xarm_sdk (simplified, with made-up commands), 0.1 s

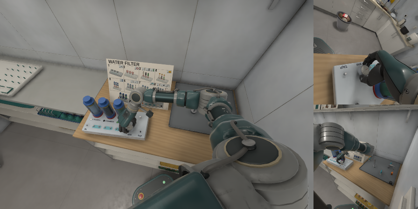R 439 -27 83, 1 0 -100, -26 96 0, 33, tips 15 22 124, 23 70 125, 6 71 125, -10 40 65, -21 39 59. Base. Head -27 56. Camera 118 -36 737, 50 -25 -83, -45 -89 0
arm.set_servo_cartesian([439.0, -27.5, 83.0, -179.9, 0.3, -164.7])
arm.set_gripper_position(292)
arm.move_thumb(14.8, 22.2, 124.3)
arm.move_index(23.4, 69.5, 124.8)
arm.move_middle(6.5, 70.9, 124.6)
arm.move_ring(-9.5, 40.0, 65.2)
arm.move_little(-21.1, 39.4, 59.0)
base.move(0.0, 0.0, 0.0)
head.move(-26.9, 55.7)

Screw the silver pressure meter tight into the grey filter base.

arm.set_servo_cartesian([438.9, -26.8, 82.6, -179.7, 0.6, -184.2])
arm.set_gripper_position(148)
arm.move_thumb(15.8, 35.2, 121.3)
arm.move_index(22.4, 65.5, 123.8)
arm.move_middle(6.5, 65.9, 123.6)
arm.move_ring(-9.5, 40.0, 62.6)
arm.move_little(-20.1, 39.4, 56.0)
base.move(0.1, 0.1, 0.0)
head.move(-26.8, 55.7)
